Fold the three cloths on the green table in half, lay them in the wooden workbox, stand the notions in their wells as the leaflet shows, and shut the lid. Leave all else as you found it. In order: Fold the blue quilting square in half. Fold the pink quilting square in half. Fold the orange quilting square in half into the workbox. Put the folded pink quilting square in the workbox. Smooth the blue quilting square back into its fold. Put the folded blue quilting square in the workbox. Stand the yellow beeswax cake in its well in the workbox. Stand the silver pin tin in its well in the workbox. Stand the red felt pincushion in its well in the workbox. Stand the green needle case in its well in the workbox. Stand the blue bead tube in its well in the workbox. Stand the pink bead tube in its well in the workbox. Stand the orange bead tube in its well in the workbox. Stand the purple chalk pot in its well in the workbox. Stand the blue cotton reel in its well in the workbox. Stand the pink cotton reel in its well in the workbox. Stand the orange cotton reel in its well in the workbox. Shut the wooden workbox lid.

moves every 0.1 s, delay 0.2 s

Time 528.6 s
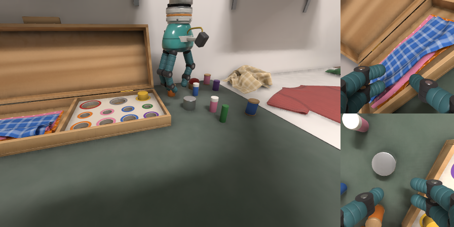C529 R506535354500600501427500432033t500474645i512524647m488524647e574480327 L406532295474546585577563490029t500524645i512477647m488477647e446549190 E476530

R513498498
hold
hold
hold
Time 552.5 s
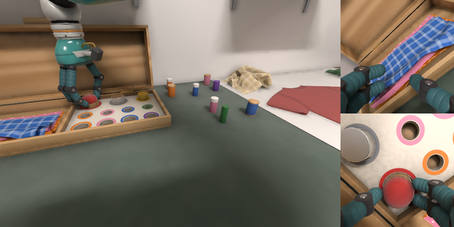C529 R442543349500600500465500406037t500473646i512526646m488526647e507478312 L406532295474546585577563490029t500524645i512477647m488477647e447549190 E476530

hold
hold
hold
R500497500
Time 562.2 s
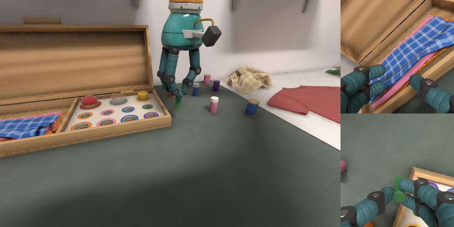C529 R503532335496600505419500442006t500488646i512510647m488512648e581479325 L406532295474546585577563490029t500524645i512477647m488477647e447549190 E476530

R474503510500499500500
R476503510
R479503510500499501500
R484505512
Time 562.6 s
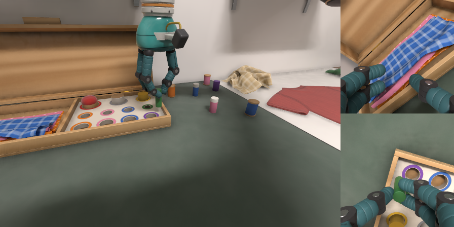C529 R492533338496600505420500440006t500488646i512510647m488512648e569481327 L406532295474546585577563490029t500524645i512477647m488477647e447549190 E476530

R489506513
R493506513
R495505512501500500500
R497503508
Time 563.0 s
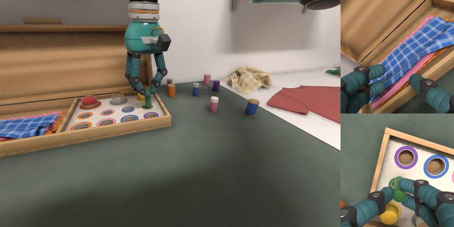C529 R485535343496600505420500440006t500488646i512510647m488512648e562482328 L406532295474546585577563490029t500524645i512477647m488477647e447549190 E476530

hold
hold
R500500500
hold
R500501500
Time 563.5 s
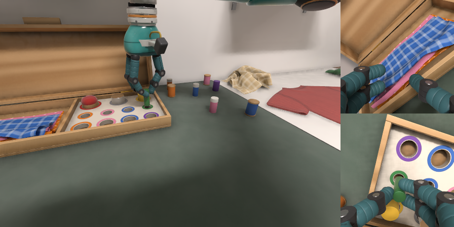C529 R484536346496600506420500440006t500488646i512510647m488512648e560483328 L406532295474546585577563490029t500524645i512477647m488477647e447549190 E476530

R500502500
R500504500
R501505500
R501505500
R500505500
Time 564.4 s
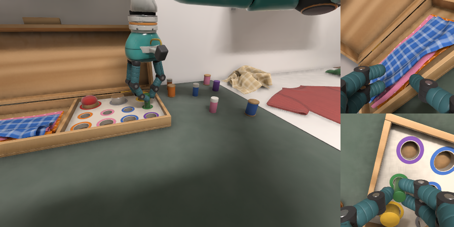C529 R484539346496600506420500440006t500488646i512510647m488512648e560484328 L406532295474546585577563490029t500524645i512477647m488477647e447549190 E476530

R500503500
R500503500
hold
hold
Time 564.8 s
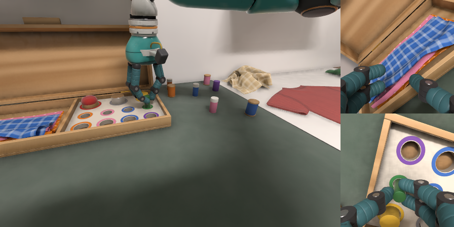C529 R484541346496600506420500440006t500488646i512510647m488512647e560485328 L406532295474546585577563490029t500524645i512477647m488477647e447549190 E476530

Rt500505497i500498499m500495498
Rt500502500i500499500m500498500
Rt500499500i500501500m500501500
Rt500498500i500502500m500502500
Rt500497500i500504500m500503500
Rt500496500i500505500m500504500
Rt500492499i500510500m500508499
Rt500494499i500507500m500506499
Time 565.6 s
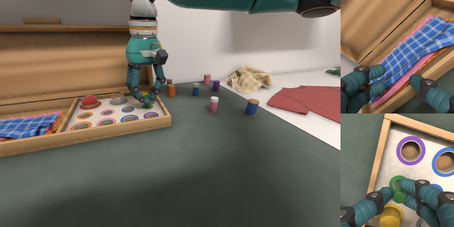C529 R484541346496600506420500440010t500486646i512512647m488514648e560485327 L406532295474546585577563490029t500524645i512477647m488477647e447549190 E476530

hold
Rm500501500
hold
hold
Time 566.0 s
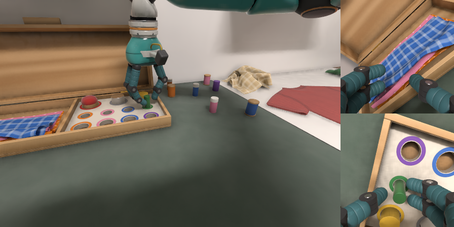C529 R484541346496600506420500440025t500479645i512520647m488521647e560485327 L406532295474546585577563490029t500524645i512477647m488477647e447549190 E476530

R500497500t500498500i500502500m500501500
R500494500
R500490500
R500489500
R504489500500499500500
R509491499500498500500
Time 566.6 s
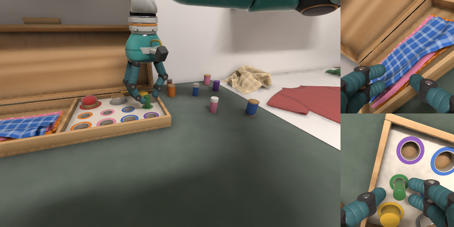C529 R484539346496600506420500440028t500477645i512522647m488521647e560484328 L406532295474546585577563490029t500524645i512477647m488477647e447549190 E476530

R515493498500496501500
R521496498501495501500
R525497503501494501500
R527497509501493501500
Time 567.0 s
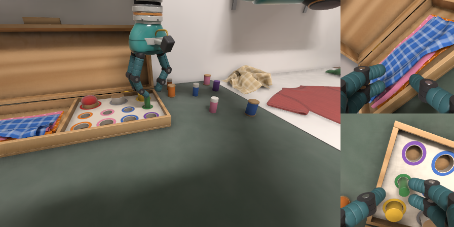C529 R488535345495600506422500437028t500477645i512522647m488522647e564482328 L406532295474546585577563490029t500524645i512477647m488477647e447549190 E476530

R529497514501492501500
R530497518501492501500
R529498521501492501500
R526498524501492501500
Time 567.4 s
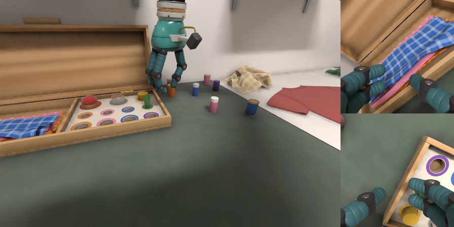C529 R499534349493599508429500430028t500477645i512522647m488522647e576480326 L406532295474546585577563490029t500524645i512477647m488477647e446549190 E476530

R523498527500491501500e514491497
R521498530500491501500
R519498529500492500500
R517498526500493500500
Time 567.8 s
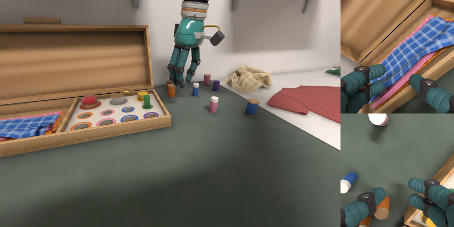C529 R511533359490599508439500421028t500477645i512522647m488522647e585477324 L406532295474546585577563490029t500524645i512477647m488477647e446549190 E476530

R515499524501493500500
R514499522501494500500
R512499519501495501500
R510499515500496501500
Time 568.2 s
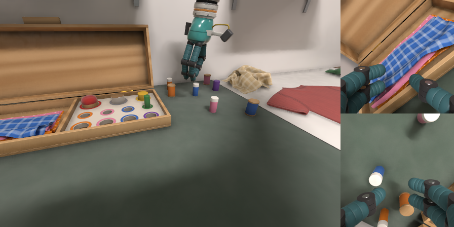C529 R518532370489599507448500415028t500477645i512522647m488522647e586476324 L405532295474546585577563490029t500524645i512477647m488477647e446549190 E476530

R506500509500497500500
hold
hold
hold
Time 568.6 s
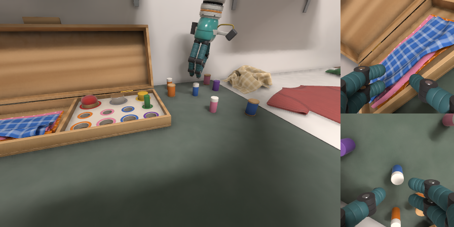C529 R522531377487599506454499411028t500477645i512522647m488522647e586475324 L406532295474546585577563490029t500524645i512477647m488477647e446549190 E476530

R500502500
R500504501
R500505501
R500506500
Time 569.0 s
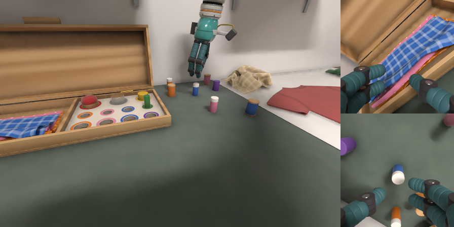C529 R522532377488599506454500411028t500477645i512522647m488522647e586475324 L406532295474546585577563490029t500524645i512477647m488477647e446549190 E476530

R501508500
R501509500
R500509500
R500510500
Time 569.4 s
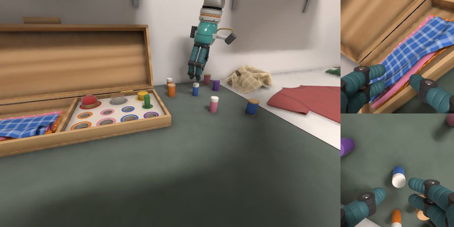C529 R522534377488599506454500411028t500477645i512522647m488522647e585477324 L406532295474546585577563490029t500524645i512477647m488477647e446549190 E476530

R500510500
R500509500
R500508500
R500507500
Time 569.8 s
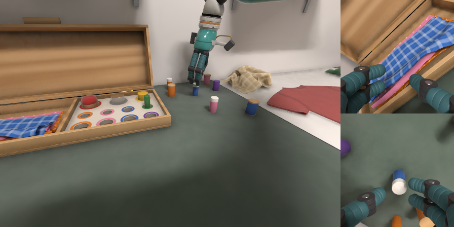C529 R522539377488599506454500411028t500477645i512522647m488522647e585478324 L406532295474546585577563490029t500524645i512477647m488477647e446549190 E476530

R500506500
R500505500
hold
hold
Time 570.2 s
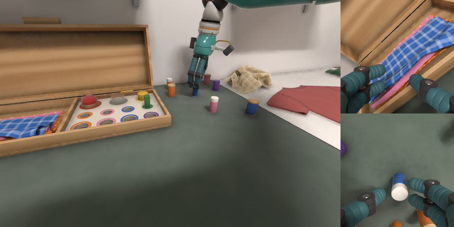C529 R522542377488599506454500411028t500477645i512522647m488522647e585480324 L406532295474546585577563490029t500524645i512477647m488477647e446549190 E476530

hold
Rt500505500i500495500m500494500
hold
Rt500505500i500495500m500494500
Rt500505500i500495500m500494500
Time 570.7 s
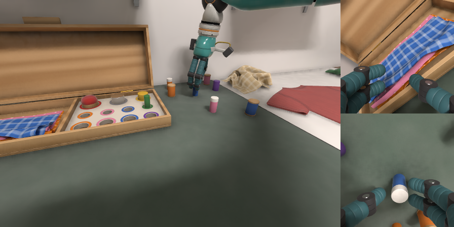C529 R522542377488599506454500411026t500478645i512521647m488521647e585480324 L406532295474546585577563490029t500524645i512477647m488477647e446549190 E476530

Rt500505500i500495500m500494500
Rt500505500i500495500m500494500
Rt500499500i500498500m500499499
Rt500504499i500497499m500496498
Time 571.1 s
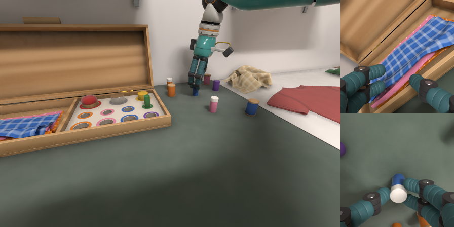C529 R522542377488599506454500411014t500483646i512515647m488514647e585480324 L406532295474546585577563490029t500524645i512477647m488477647e446549190 E476530

Rt500507497i500496498m500494497
Rm500495498
Rm500494498
hold
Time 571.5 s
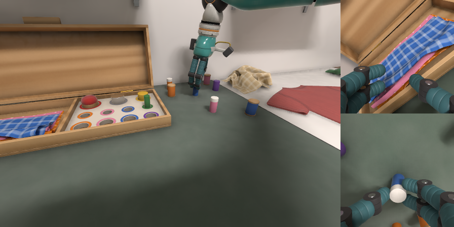C529 R522542377488599506454500411013t500484646i512514647m488513647e585480324 L406532295474546585577563490029t500524645i512477647m488477647e446549190 E476530

Ri500496498
hold
hold
hold
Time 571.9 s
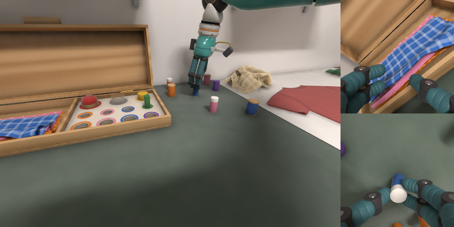C529 R522542377488599506454500411012t500484645i512514647m488513647e585480324 L406532295474546585577563490029t500524645i512477647m488477647e446549190 E476530

hold
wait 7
R500493500
R500486500
R500482500
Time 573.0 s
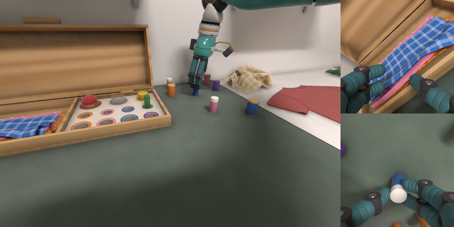C529 R522542377488599506454500411012t500484645i512514646m488513647e585480324 L406532295474546585577563490029t500524645i512477647m488477647e446549190 E476530

R499482498
R497485492
R495490485
R493494478
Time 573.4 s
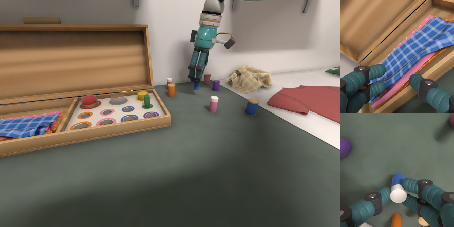C529 R522536377488599506454500411012t500484645i512514646m488513647e586477324 L406532295474546585577563490029t500524645i512477647m488477647e446549190 E476530

R491496475500499500500e507495498
R490498472
R488498471
R486498471499499500500
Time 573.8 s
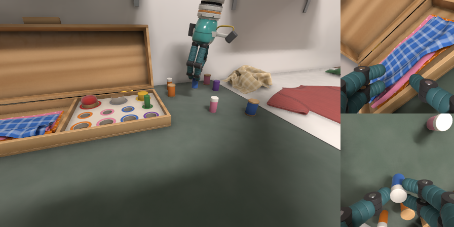C529 R519532368488599507454500411012t500484645i512514646m488513647e588476323 L406532295474546585577563490029t500524645i512477647m488477647e446549190 E476530

R482499472
R479500473500498500500
R478500473
R478500471
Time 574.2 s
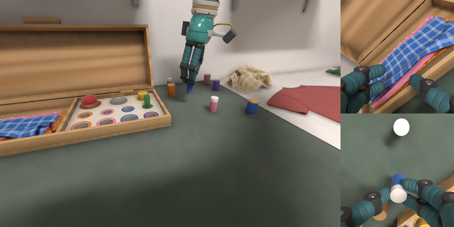C529 R513532356488599506455500411012t500484645i512514646m488513647e589476323 L405532295474546585577563490029t500524645i512477647m488477647e446549190 E476530

R478501471499499500500
R477501473499498500500
R476502477500498500500
R472503481500498500500
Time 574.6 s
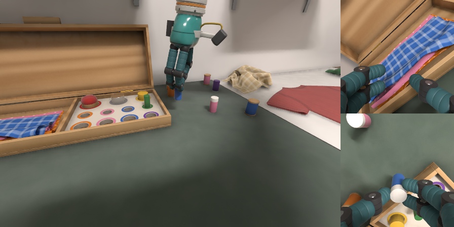C529 R504532344488599506457500410012t500484645i512514646m488513647e584478324 L406532295474546585577563490029t500524645i512477647m488477647e446549190 E476530

R469503484500498500500
R470504487500498500500
R471503490500498500500e473503504
R472504495e473501503
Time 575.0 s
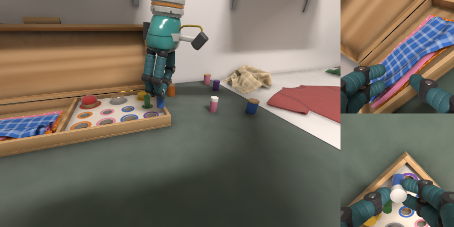C529 R492533335488599505460500409012t500484645i512514646m488513647e573481327 L405532295474546585577563490029t500524645i512477647m488477647e446549190 E476530

R473503501
R475504506
R478504510
R484503513
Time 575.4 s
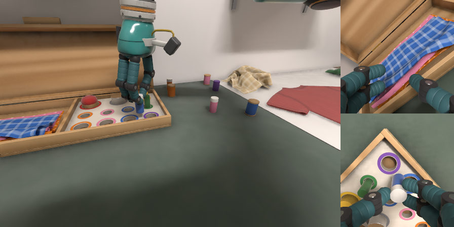C529 R480534333488599505461500408012t500484645i512514646m488513647e561483328 L405532295474546585577563490029t500524645i512477647m488477647e446549190 E476530

R489502515
R493502515
R494503513
R497502509
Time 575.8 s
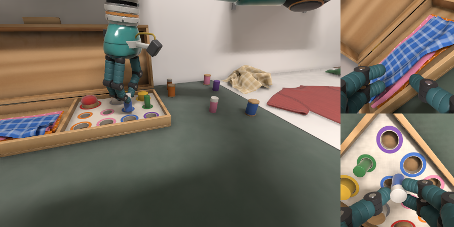C529 R473536338488599505461500408012t500484645i512514646m488513647e554483328 L406532295474546585577563490029t500524645i512477647m488477647e447549190 E476530

hold
R500499500501500501500
hold
hold
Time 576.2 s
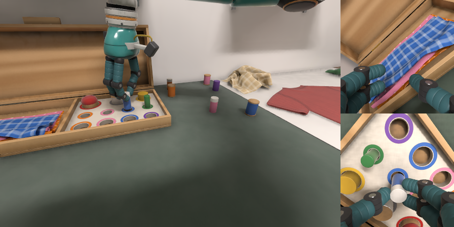C529 R471537342488599505461500408012t500484645i512514646m488513647e552483328 L406532295474546585577563490029t500524645i512477647m488477647e446549190 E476530

R500501501
R500502501
R500503501
R500504500
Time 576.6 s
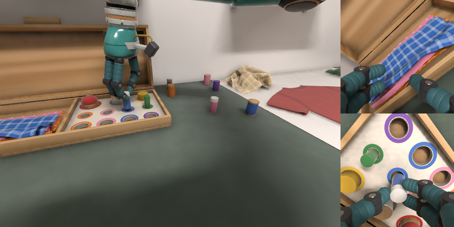C529 R471537342487599506461500408012t500484645i512514646m488513647e552483328 L406532295474546585577563490029t500524645i512477647m488477647e446549190 E476530

R500505500
R500505500
R500505500
R500505500
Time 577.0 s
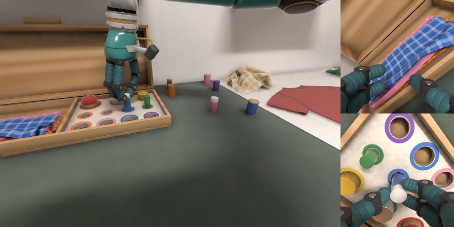C529 R471538342487599506461500408012t500484645i512514646m488513647e552484328 L406532295474546585577563490029t500524645i512477647m488477647e446549190 E476530

R500504500
R500503500
R500503500
R500503500
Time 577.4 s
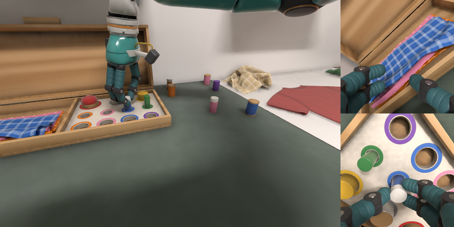C529 R471540342487599506461500408012t500484645i512514646m488513647e552485328 L406532295474546585577563490029t500524645i512477647m488477647e446549190 E476530

Rt500507497i500497499
hold
hold
Rt500503499i500498500m500497499
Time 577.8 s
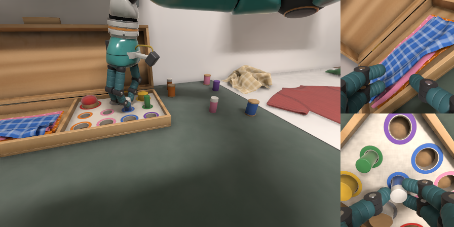C529 R471541342487599506461500408012t500485645i512514646m488513647e552485328 L406532295474546585577563490029t500524645i512477647m488477647e446549190 E476530

Rt500500501i500499500m500499500
Rt500498500i500501500m500502500
Rt500497500i500503500m500503500
Rt500496500i500504500m500504500
R500500500t500494500i500507500m500508500
Rt500496500i500505500m500506500
hold
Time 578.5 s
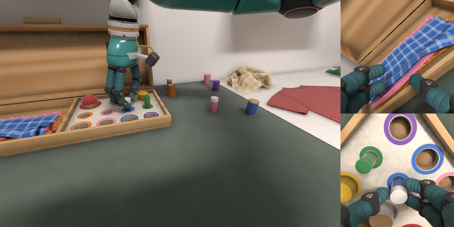C529 R471541342487599506461500408020t500481646i512517646m488517647e552486327 L406532295474546585577563490029t500524645i512477647m488477647e446549190 E476530

hold
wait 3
R500497500
R500494500
R500491500
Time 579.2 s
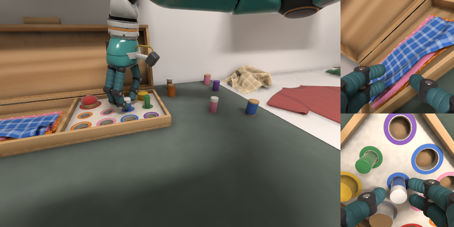C529 R471541342487599506461500408028t500477646i512522647m488522647e552486327 L406532295474546585577563490029t500524645i512477647m488477647e446549190 E476530

R501489499
R503489497
R507491495
R513493491500501499500
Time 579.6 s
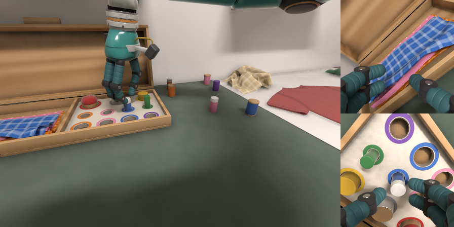C529 R471537342487599506461500408028t500477646i512522647m488522647e553484328 L406532295474546585577563490029t500524645i512477647m488477647e446549190 E476530

R519496488500502500500
R524497487499502500500
R528498489499502500500
R531498495500502500500
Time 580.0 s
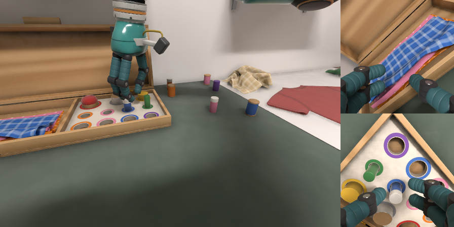C529 R478534338487599506460500409028t500477646i512522647m488522647e558483328 L406532295474546585577563490029t500524645i512477647m488477647e446549190 E476530

R534498501500502500500
R536497504
R537497505499501499500
R537497506499502500500
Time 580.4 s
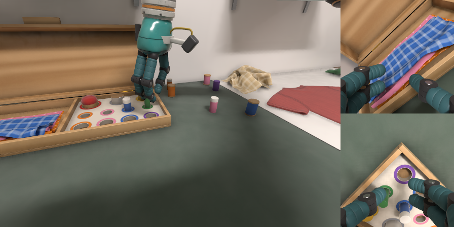C529 R491533336487599507457500410028t500477646i512522647m488522647e571482327 L406532295474546585577563490029t500524645i512477647m488477647e446549190 E476530

R538498507
R537498509500501500500
R535499511
R533499512500501499500e526486489
